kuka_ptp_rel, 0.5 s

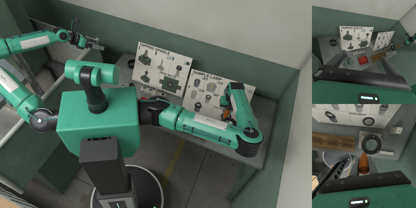R joints 78 126 -94 117 -90 74 4, 207 -665 1088, -1 -1 -100, -22 -98 1, 25. L joints 126 44 -117 113 135 -28 173, 562 42 1346, 23 -78 -58, -85 -45 27, 110. Torso joints 793. Base. Camera -562 -188 2283, 59 -5 -81, -9 -100 -1

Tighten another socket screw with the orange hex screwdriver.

R: PTP_REL {A1 -0.02, A2 0.12, A3 0.25, A4 0.26, A5 0.15, A6 0.17, A7 -58.94}
R: GRIP(0.0)
L: PTP_REL {A1 0.07, A2 0.01, A3 0.06, A4 -0.04, A5 0.06, A6 -0.11, A7 0.02}
SET_torso({t1 -1.0})
